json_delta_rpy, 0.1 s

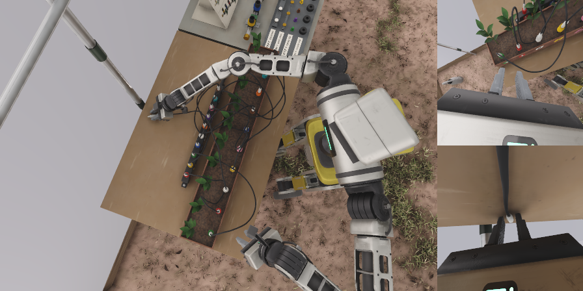R 712 -302 16, 69 1 -73, -1 100 0, 24. L 421 254 301, 41 -21 -89, -86 -42 -30, 24. Base. Camera 478 117 1135, -3 -20 -98, -99 17 0

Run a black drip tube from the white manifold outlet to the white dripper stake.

{}
